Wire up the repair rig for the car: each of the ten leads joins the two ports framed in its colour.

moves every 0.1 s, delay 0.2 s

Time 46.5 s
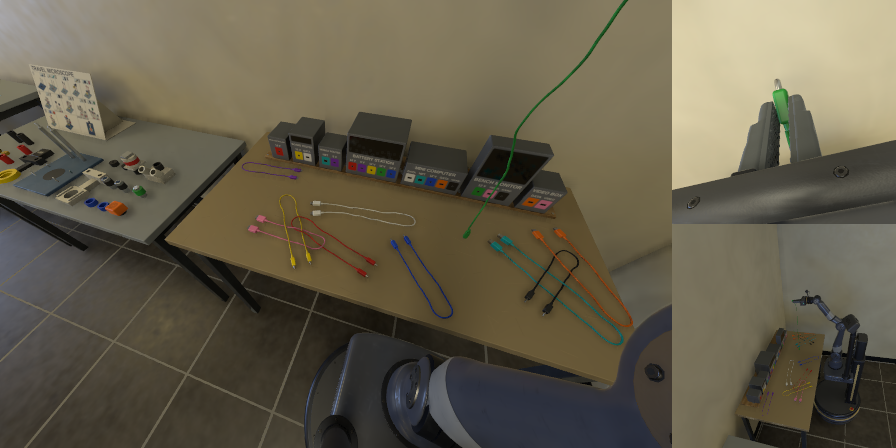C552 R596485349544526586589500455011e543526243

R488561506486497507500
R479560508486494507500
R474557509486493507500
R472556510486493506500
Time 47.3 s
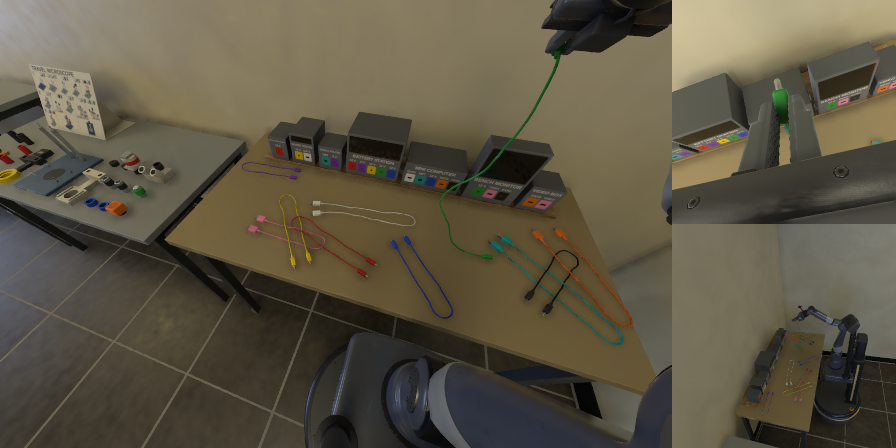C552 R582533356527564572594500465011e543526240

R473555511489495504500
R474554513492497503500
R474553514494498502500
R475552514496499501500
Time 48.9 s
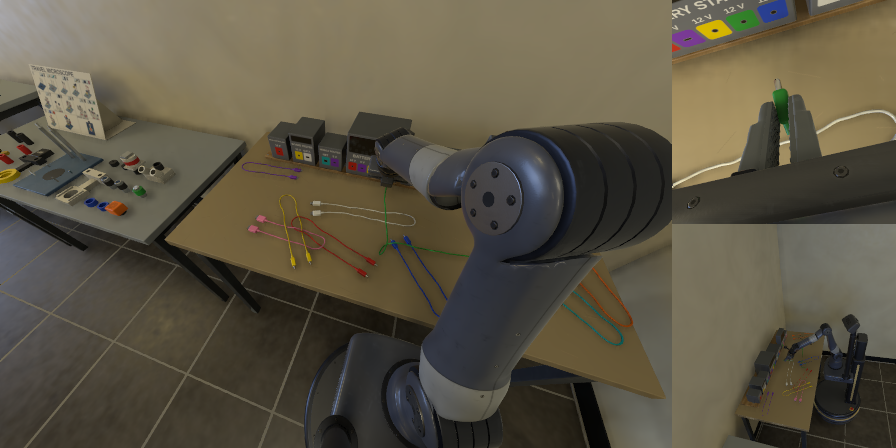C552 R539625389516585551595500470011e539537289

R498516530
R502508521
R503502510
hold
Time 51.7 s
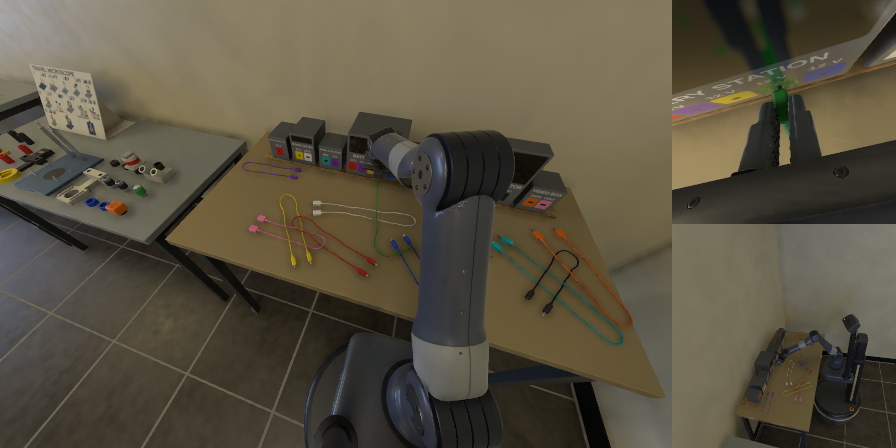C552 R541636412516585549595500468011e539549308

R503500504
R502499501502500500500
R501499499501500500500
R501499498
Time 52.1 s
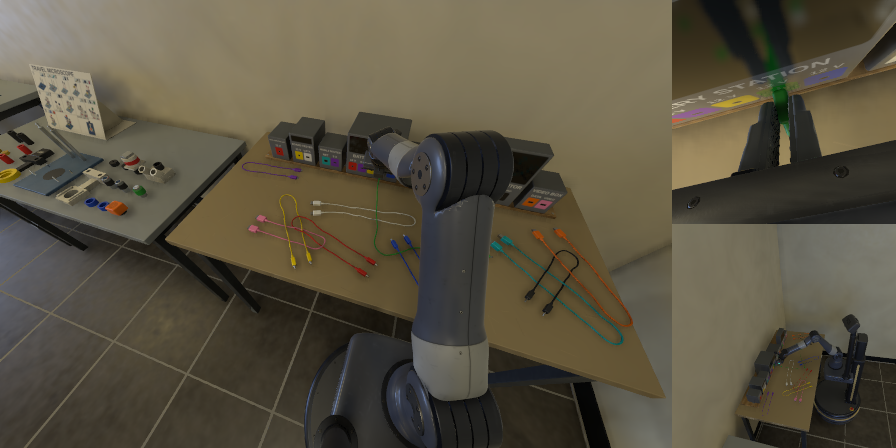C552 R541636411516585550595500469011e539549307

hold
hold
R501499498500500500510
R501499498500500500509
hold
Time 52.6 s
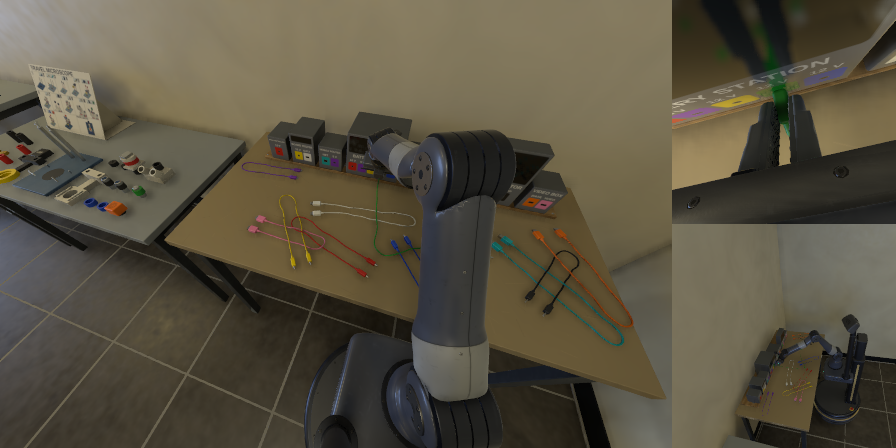C552 R541636411516585550595500469011e539549306

hold
R500495497
R499488494
R500482485500502500500
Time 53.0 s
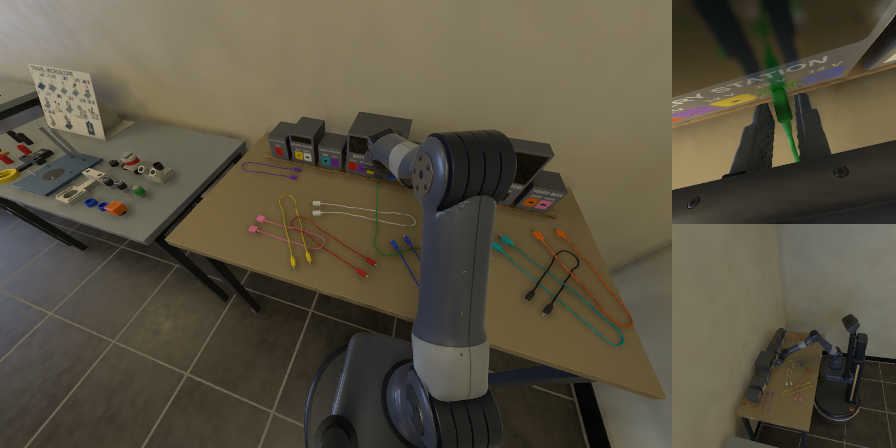C552 R541635411516585550595500469020e539548306

R504479474500504500500
R516482464500510500500
R532489457500519500500
R542496454499526500505
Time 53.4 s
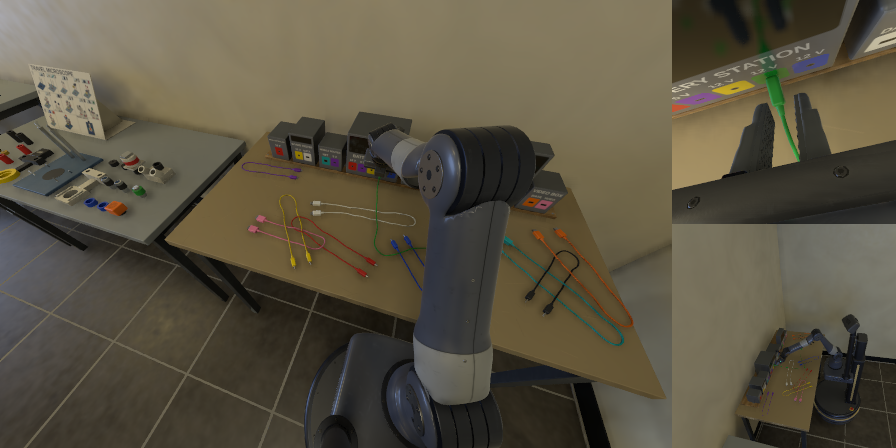C552 R544628401520585549592500461020e540541297

R547498453499529500500
R547499453499530500500
R548499453499531500500
R546499454500530500500
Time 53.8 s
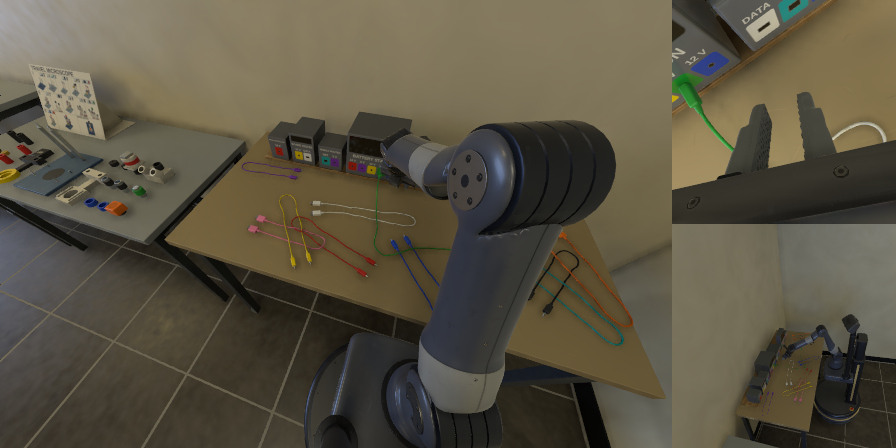C552 R560627383535585538573500432025e544535287

R545499453500530500500
R545499453499530500500
R545499453499530500500
R545501453499530501500
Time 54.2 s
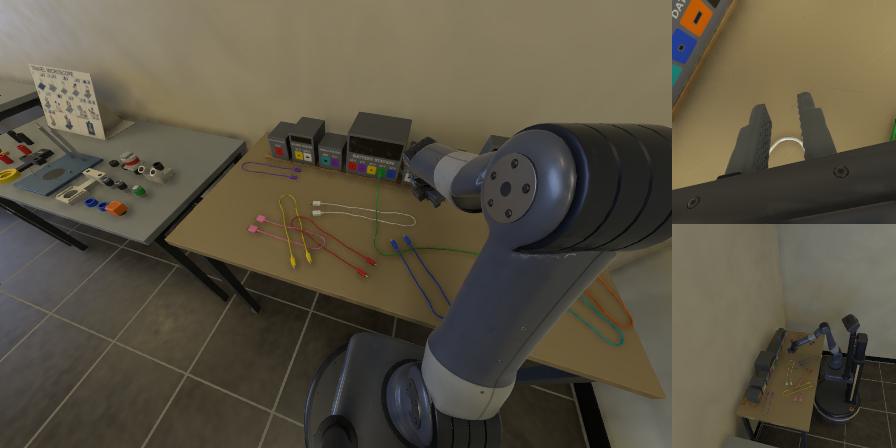C552 R580627363548586519536501407025e548532280

R545504453500530501500
R542509458500526500500
R537516465499521500500
R528520475499514500500
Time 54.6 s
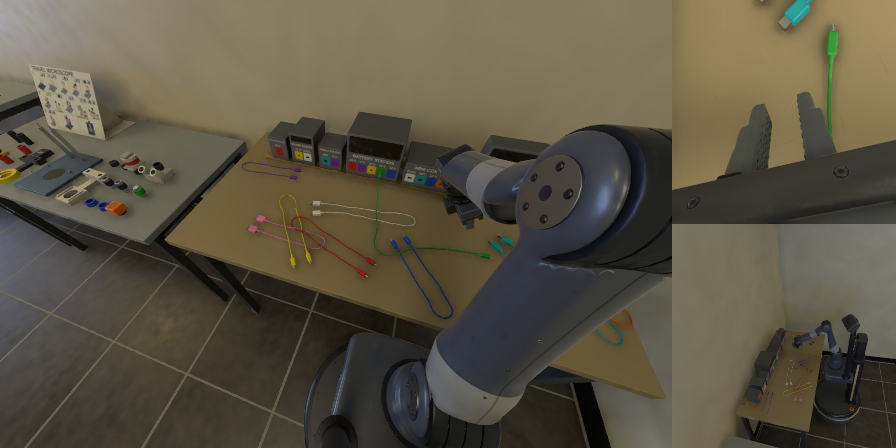C552 R599628343550587497492501400025e553531277

R517519487500507500500
R508513494
R503506498
hold
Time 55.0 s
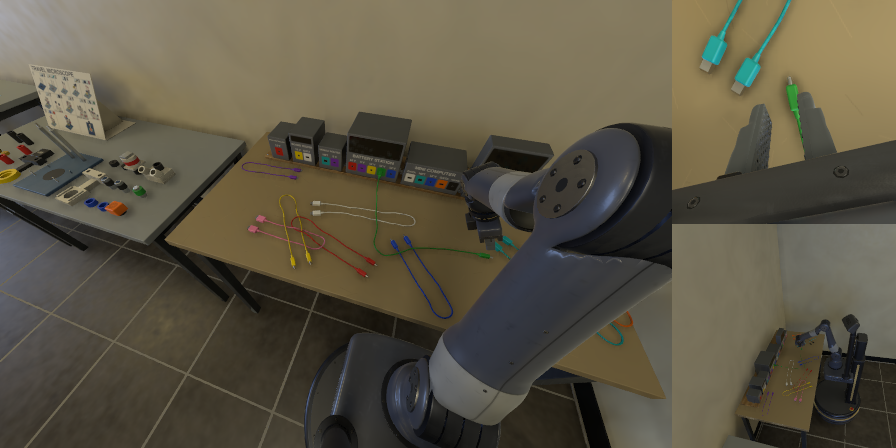C552 R609636334548587488475500403025e558533280

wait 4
R500500500
hold
R500500500
hold
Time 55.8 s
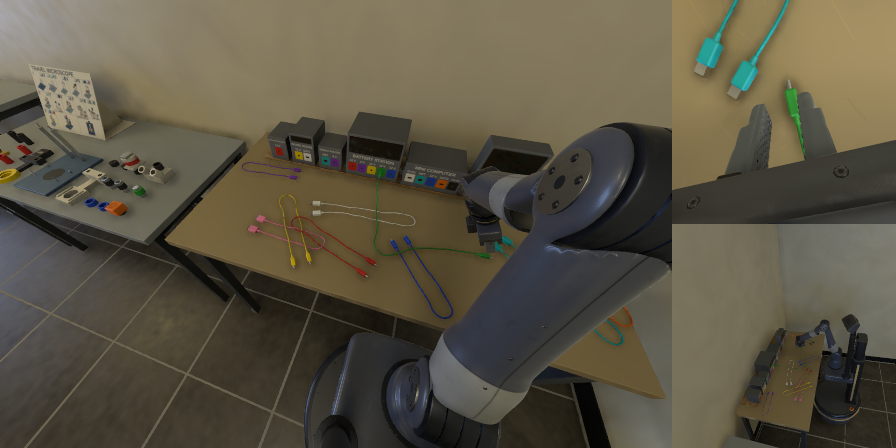C552 R609637334548587488475500403025e558533280

hold
R501509497500502500500
R501518495500503500500
R502520495500502500500
R502517497500501500500
R501512498
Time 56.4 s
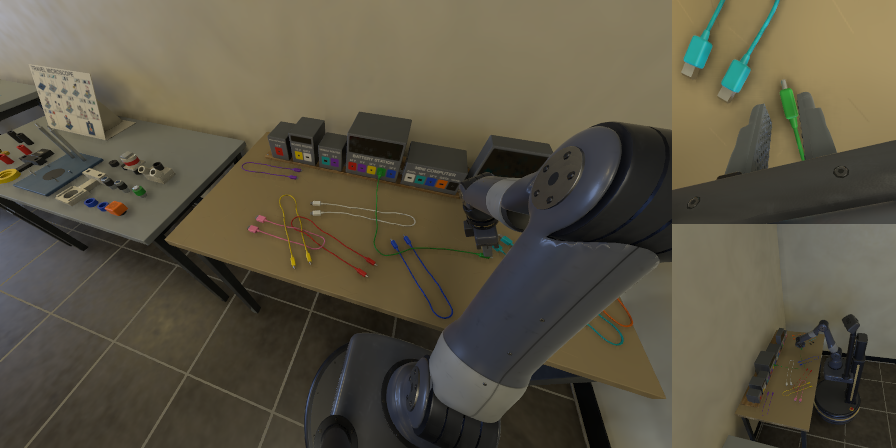C552 R610644333548587486472500404025e559535284

R501508499
R500504499
R500502500
hold
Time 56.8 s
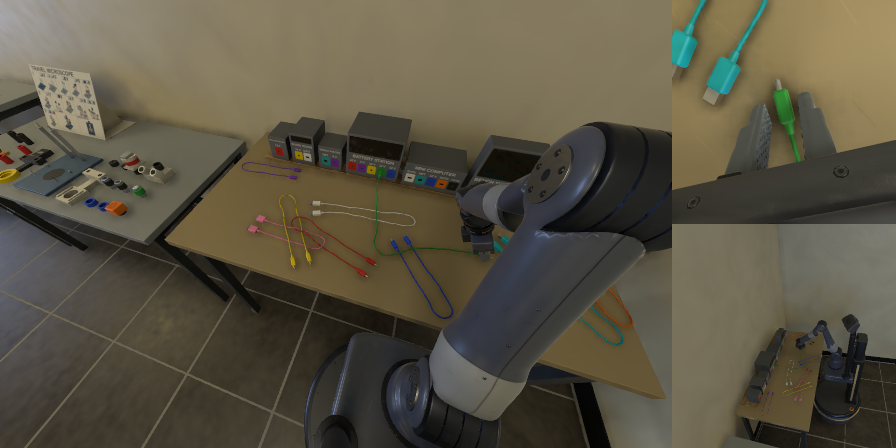C552 R610647333548587486472500404025e561536286

hold
R500499499500500500475
hold
hold
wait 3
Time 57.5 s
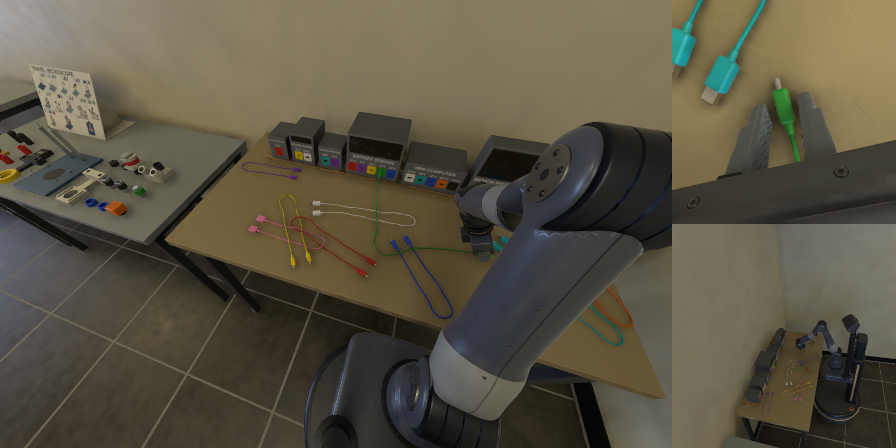C552 R610647333548587486472500404025e561537286

hold
hold
hold
R500494499
R501486500
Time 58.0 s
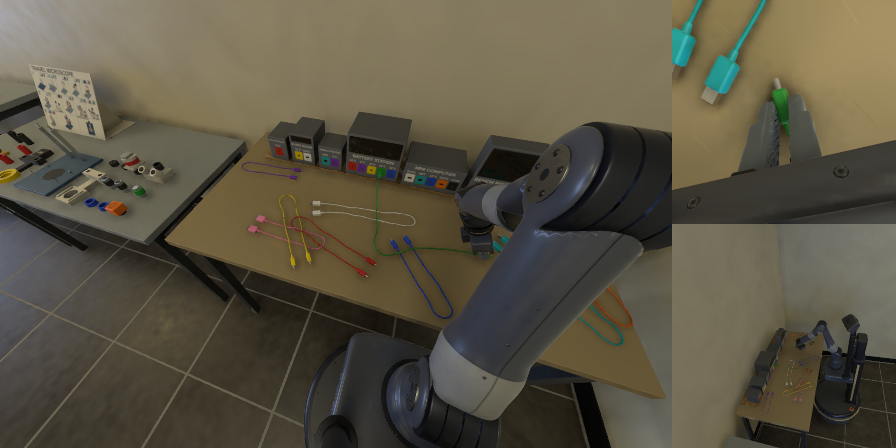C552 R610647333548587486472500404011e561537286

R501479500
R500478499
R500485499
R500495499
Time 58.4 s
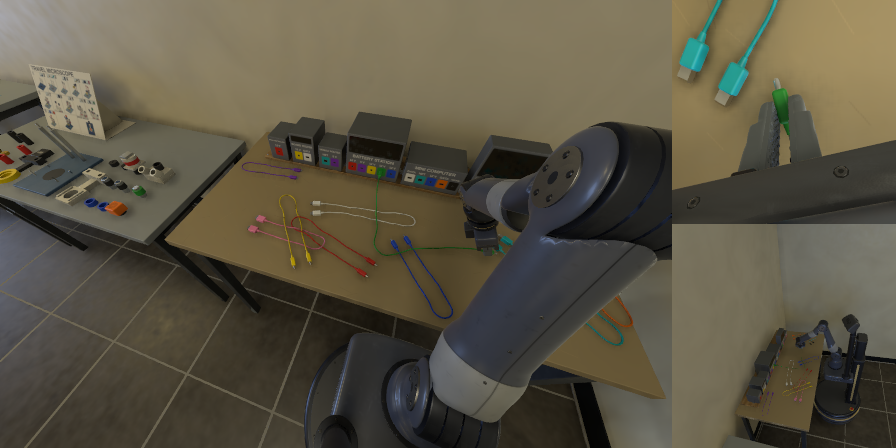C552 R610640333548587486472500404011e559534282

hold
hold
R501491502501499500500
R502482505501496500500
R503472508500489500500
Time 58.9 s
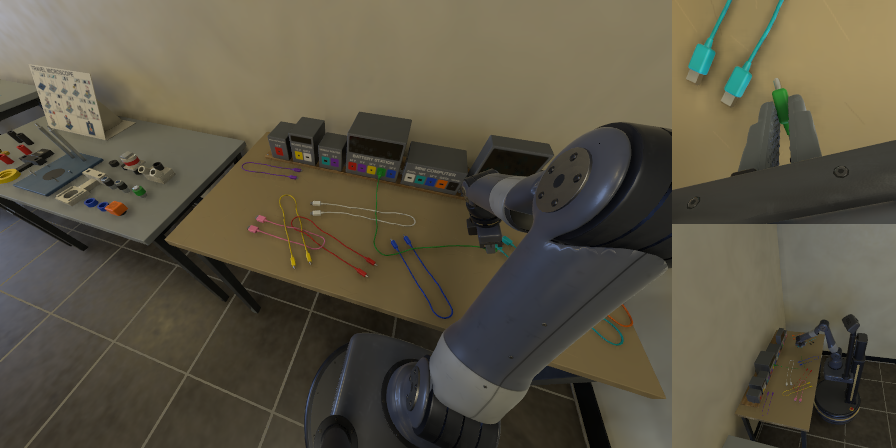C552 R610637333548587486473500404011e558533280

R504465512500480500500
R505462516500473500500
R506462520500470499500
R508465526500469499500
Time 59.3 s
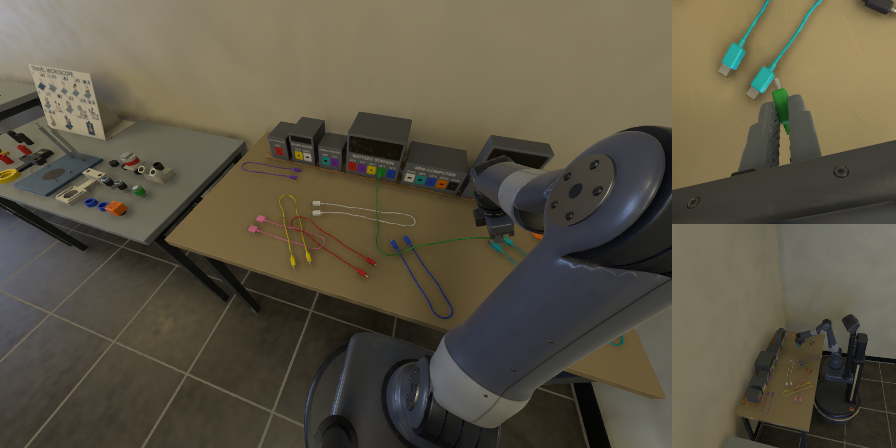C552 R612623339550587500500500400011e555530271

R509473532500469500500
R510491536500468500500
R510509536500468500500
R507526526500468500500
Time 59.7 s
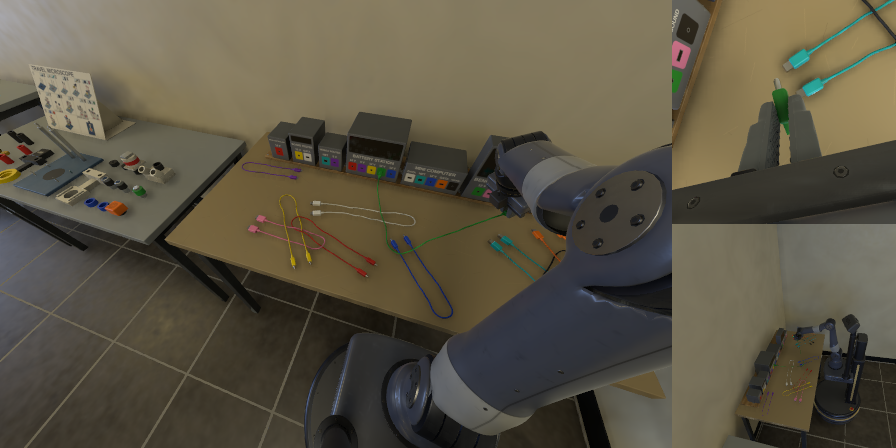C552 R615612350546586520540500408011e556529269

R503536517500468500500
R503536519501468500500
R505532527500469500500
R507526533500473500500
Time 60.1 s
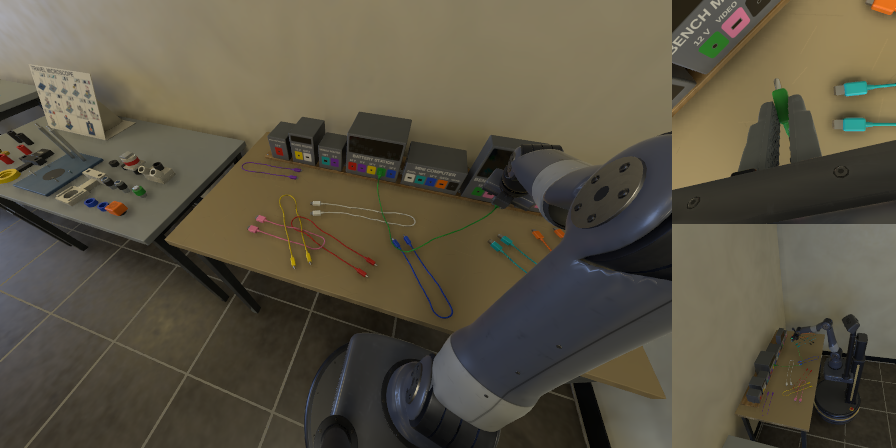C552 R617624361532586539578500437011e563533276

R508521534500479500500
R507514529500488500500
R506508521
R503503510501499500500
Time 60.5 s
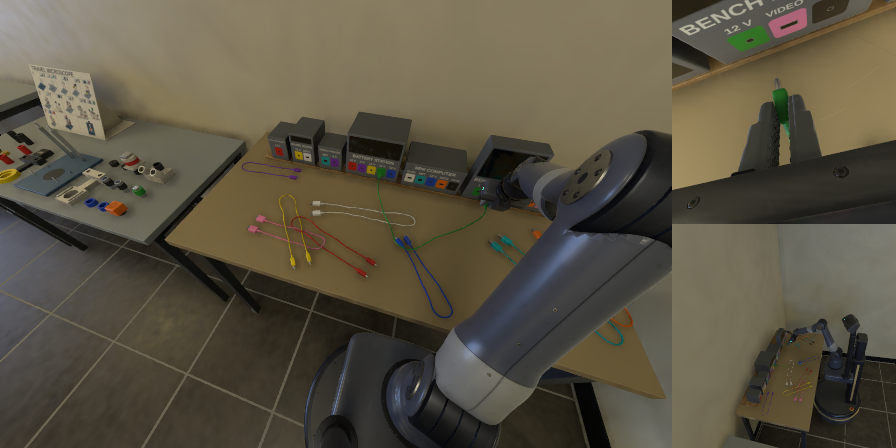C552 R621634375516586548595500468011e572541288

R500501502
hold
hold
hold
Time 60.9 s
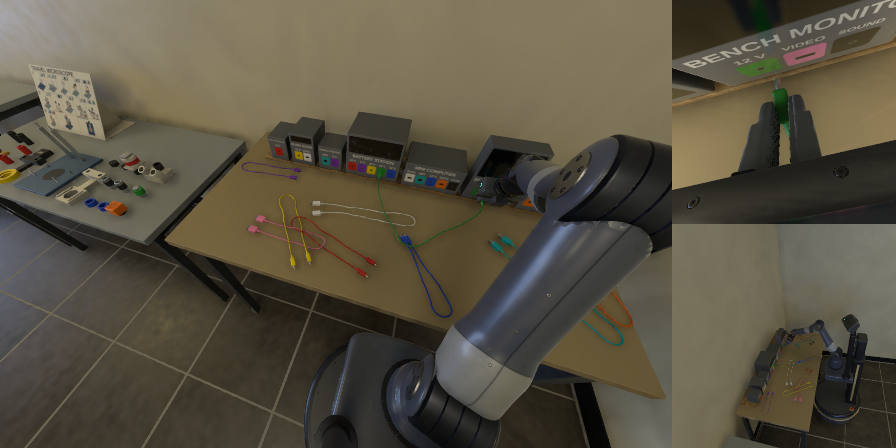C552 R622636380515586549595500470011e574543291

hold
R500498499
hold
hold
hold
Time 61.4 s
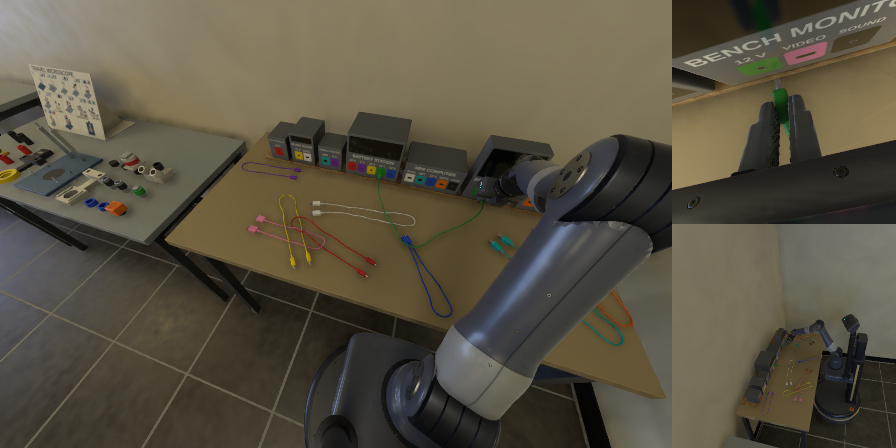C552 R622636379515586549595500470011e574542290

R496499503
R493500507
R495500507
R499499504
R501499503
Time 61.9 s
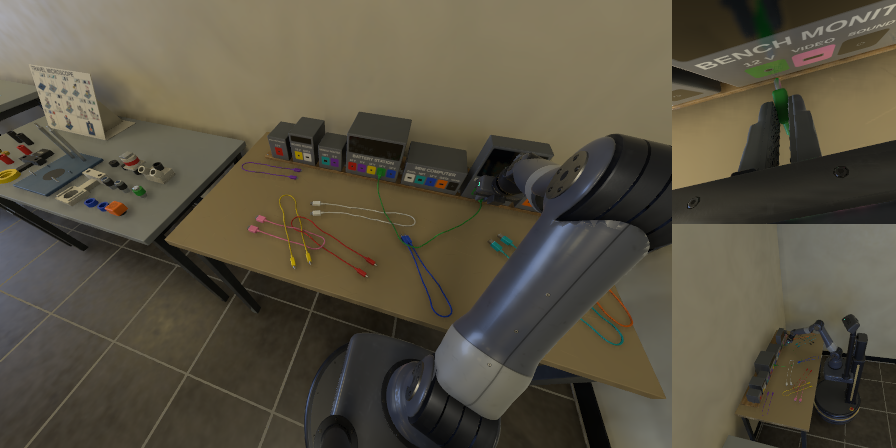C552 R620636382515586549595500470011e573543292

R502500505
R503500507
R503499509
R504499511502500499500
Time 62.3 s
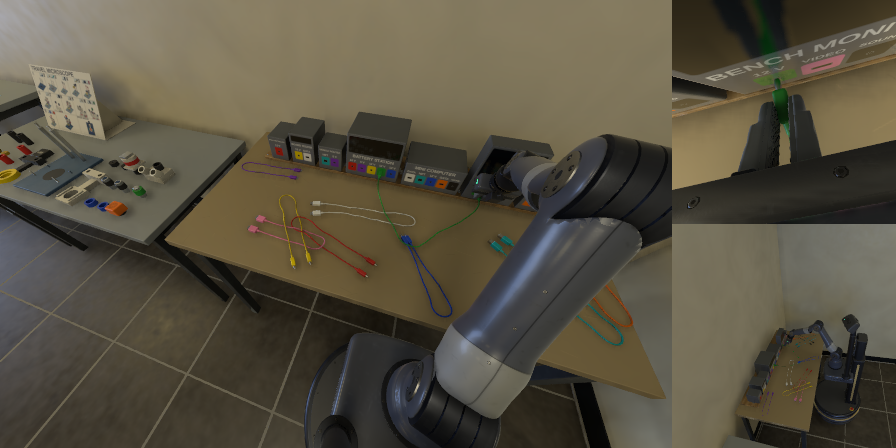C552 R621636384515586548595500470011e574544293

R504500511
hold
hold
R501499504
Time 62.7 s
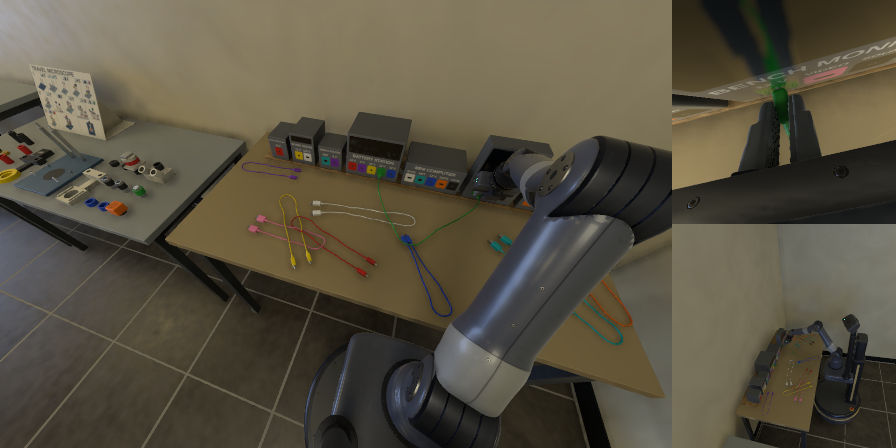C552 R621636386515587548595500470011e574545295

R500499501501500499500
R500499499
R499499497
hold
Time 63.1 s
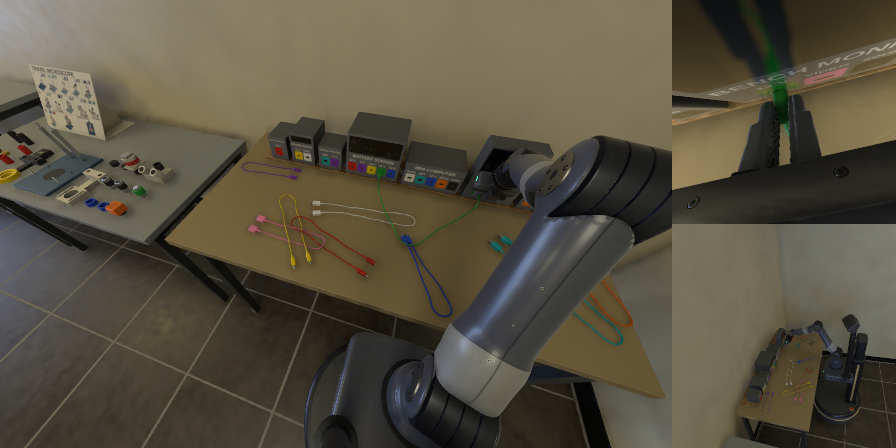C552 R621636385515586548595500470011e574545294

hold
R499499497499500501510
R499499497499500501509
R500499498500500500500
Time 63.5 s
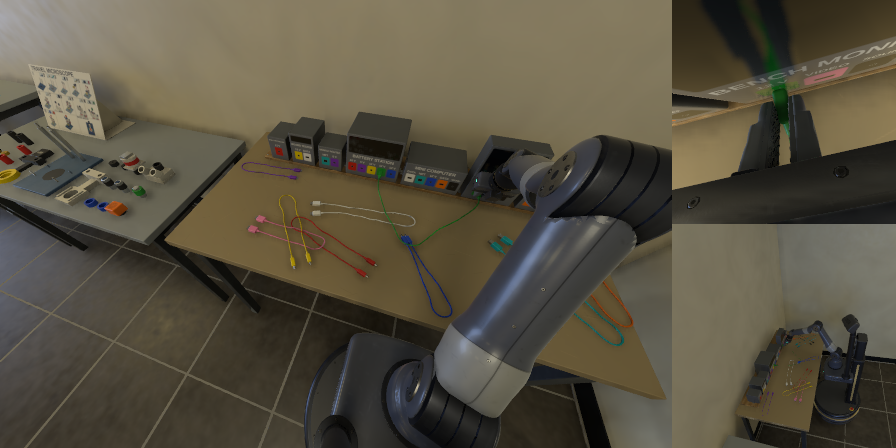C552 R621636385516586549595500470011e574545294

hold
R500498499
R499491496
R499484490
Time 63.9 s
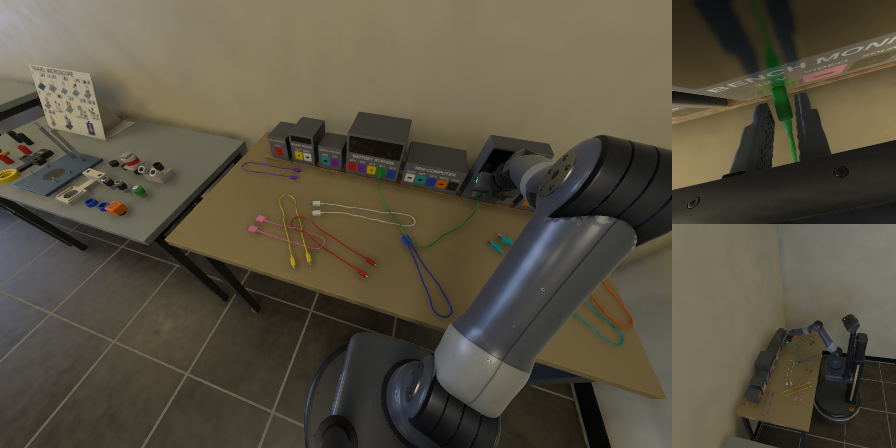C552 R621636385515586548595500470020e574544294

R504481481500498500500
R514481473500496500500
R531487470500491500500
R545494471499487500511
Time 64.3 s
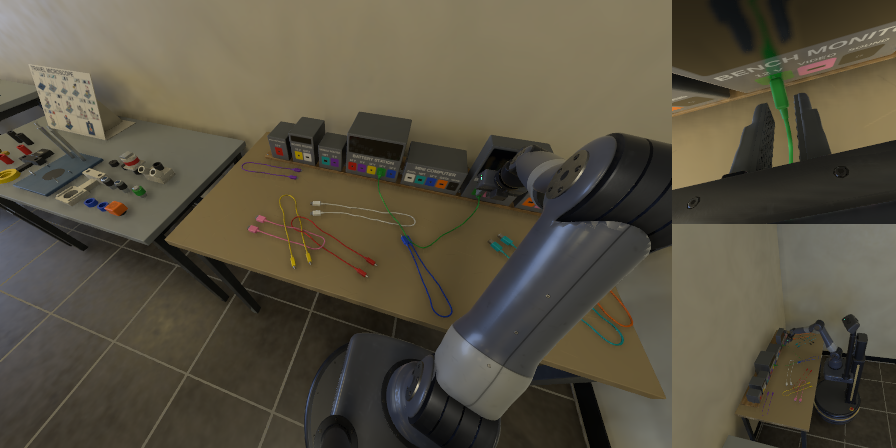C552 R622629379514586549596500472020e573540287

R554499473499485500500
R555500474500485500500
R553500474500485500500
R554500474500484500500
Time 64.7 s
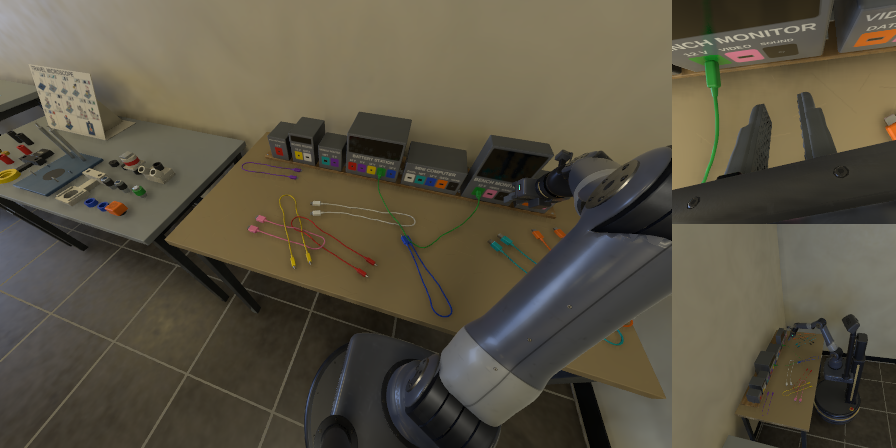C552 R642627367505586550600500491031e585544284

R554501475500484500500
R553504476500486500500
R547511481500488500500
R539518487500490500500
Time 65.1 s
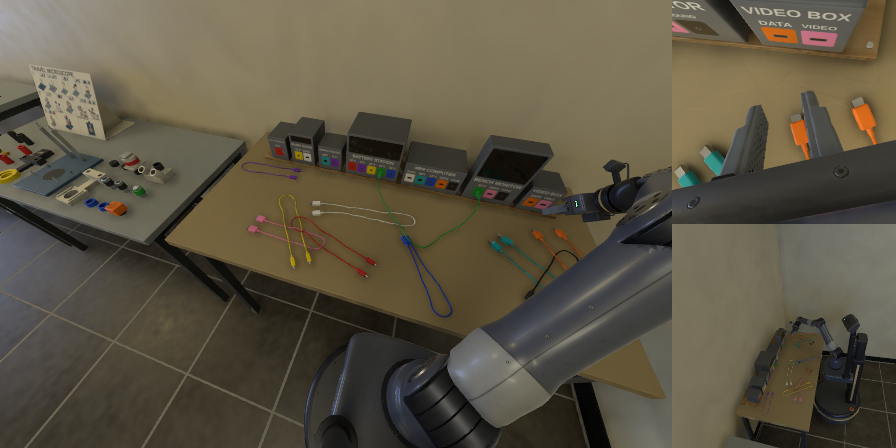C552 R665627356493586550599500514031e603557283

R522520496500494500500
R508518502
R501510503500499499500
hold
